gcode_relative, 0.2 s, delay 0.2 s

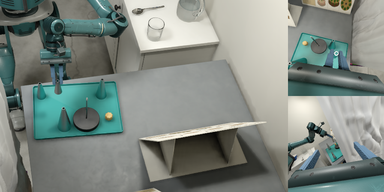R 358 -324 290, 57 82 -7, 80 -57 -17, 110. L 520 38 223, 58 -11 -81, -19 -98 0, 15. Base. Camera 1453 -144 1530, -49 30 -82, 35 93 13

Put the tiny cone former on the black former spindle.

T2 G91 G1 X13.3 Y20.5 Z9.1 A-0.1 B0.1 C1.9 S8.9
